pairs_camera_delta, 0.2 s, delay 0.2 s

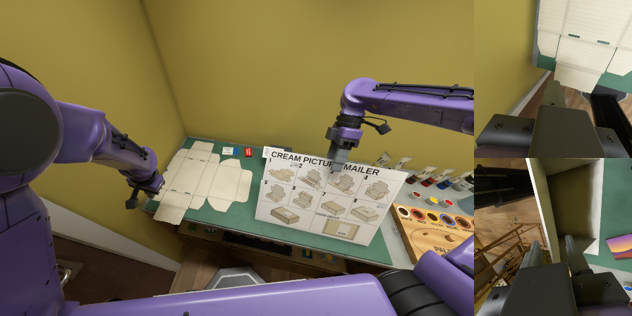R 314 21 515, -12 93 35, 21 -32 92, 44. L -314 132 584, -24 58 78, 95 31 6, 0. Base. Head -5 50. Camera 1516, 0 -64 -77

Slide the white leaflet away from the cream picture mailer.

R: position x=-1 y=+6 z=+3 rotation rx=+0.1 ry=+0.0 rz=+0.1 | L: position x=+0 y=+0 z=+1 grip=+1 | base forward=+0 left=+0 turn_left=+0.0
